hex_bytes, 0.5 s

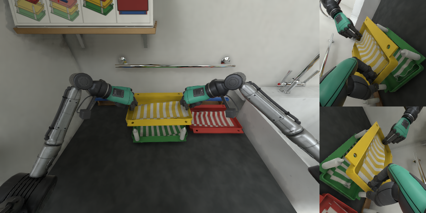R 133 356 378, -1 90 43, -100 -2 2, 0, tips 15 36 125, 26 48 125, 6 49 125, -10 43 56, -22 42 51. L -144 356 371, -1 91 42, -100 0 -3, 0, tips 16 -39 124, 23 -53 125, 7 -52 125, -10 -43 56, -22 -41 51. Base. Head 0 33. Camera 511, 0 69 73, 100 0 0

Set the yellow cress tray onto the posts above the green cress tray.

8527E98988177FF7F9FFF8008008008008008008008008008008008008008008008557EE8B5800800800FE6800800800800800800800800800800800800800800800800800800800800
